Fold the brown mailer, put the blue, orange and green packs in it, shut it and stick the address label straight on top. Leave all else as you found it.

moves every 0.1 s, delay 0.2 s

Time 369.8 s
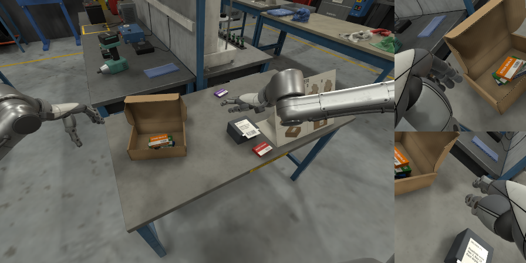C547 R539620373500600499444501583039t530605601i529654604m505665610r481657605e628539309 L405616356519598498483501401095t510504634i525394636m506394635r489394631e360599255 E492546

R462530519r500499501e466527531 L500526528499484490500
R465526520501498500500 L501526528499484491500
R469520520 L502526528499484491500
R473517520 L504527528499486492500
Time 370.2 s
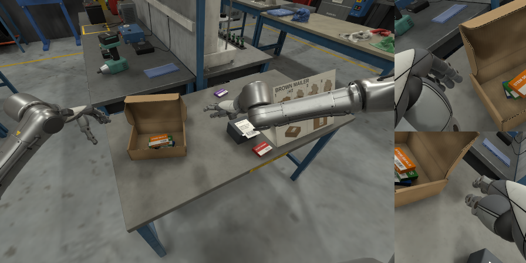C547 R523633381500600499441501581039t530605601i529654604m505665610r481656605e615550323 L405627368534594501505499400095t510504634i525394636m506394635r489394631e368608260 E492546

R476513521 L508527528499489494500
R480511519 L512526527500493497500
R488505511 L516526523
R496501503 L518526516501499500500
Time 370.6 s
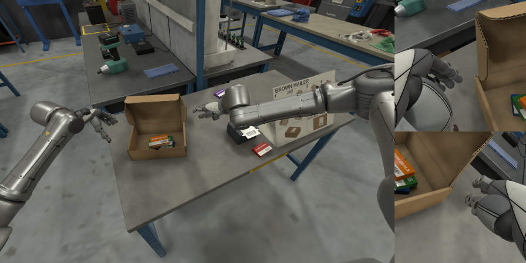C547 R511641389500600499440501580039t530605601i529654604m505665610r481656605e602557331 L408638380543590505522495403095t510504634i525394636m506394635r489393631e377615267 E492546

L521525508
L520523503
L513519500
L506515500
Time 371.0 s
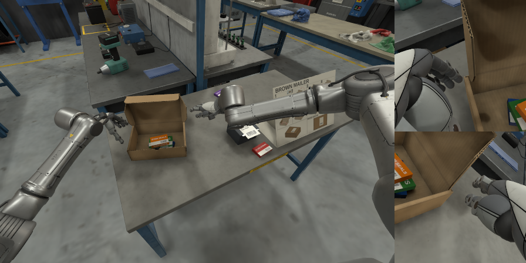C547 R509642391500600500440501580039t530605601i529654604m505665610r481656605e598559332 L416650387543590506523495403095t510504634i525394636m506394635r489394631e387621272 E492546

L502514499
L502511499
L501506499
hold
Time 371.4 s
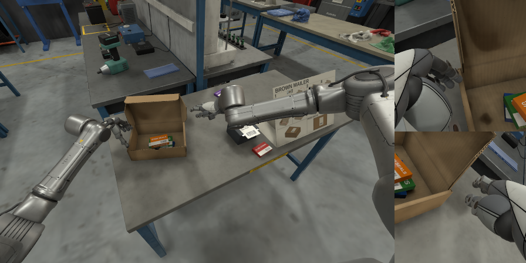C547 R509642391500600500441500580039t530605601i529654604m505665610r481656605e599559332 L418655387543590506523496403095t510505633i525394636m506394635r489394631e389622271 E492546

Lt500499501
hold
R500499500 Lt500498501
hold
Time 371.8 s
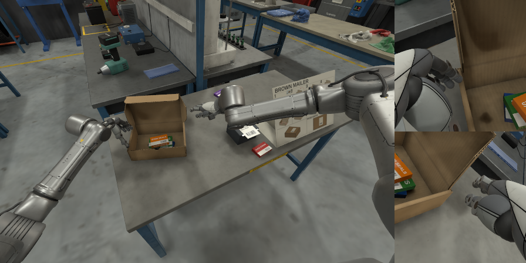C547 R509642392500600500441500580039t530605601i529654604m505665610r481656605e598559333 L417656388543590506523495403095t509505634i525394636m506394635r489394631e389622272 E492546

R495499496501501500500 Lt500492501i499503501m500502500
R488499490500502500500 Lt500485501i499507501m500504500
R484500486500504500500 Lt500482502i499509501m500505500
R483500485500507500500 Lt500483502
R482500486500508500500e488507505 Lt500487501i500505500m500501500
